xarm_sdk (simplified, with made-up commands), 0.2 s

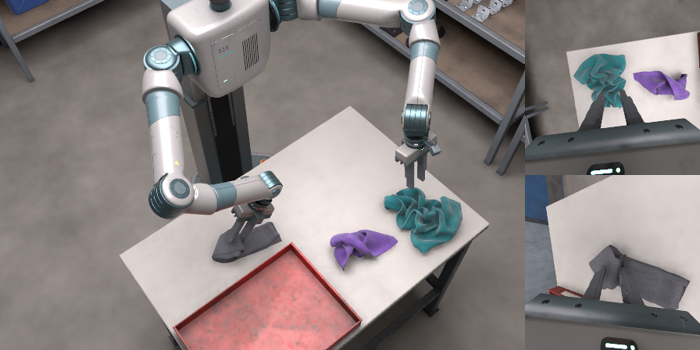R 457 -297 47, -10 -50 -86, 17 85 -50, 33. L 733 221 212, 21 0 -98, 0 -100 0, 37. Base. Camera 1274 -698 1690, -48 31 -82, 61 79 -6
right.set_servo_cartesian([457.0, -296.6, 47.5, -149.7, 0.1, 168.8])
right.set_gripper_position(219)
left.set_servo_cartesian([733.5, 221.1, 212.4, -179.9, -12.3, -0.2])
left.set_gripper_position(243)
base.move(0.0, 0.0, 0.0)

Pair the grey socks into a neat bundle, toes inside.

right.set_servo_cartesian([459.8, -285.6, 75.6, -151.0, 0.1, 168.8])
left.set_servo_cartesian([733.7, 221.1, 212.1, -179.9, -12.3, -0.2])
base.move(0.1, 0.1, 0.0)
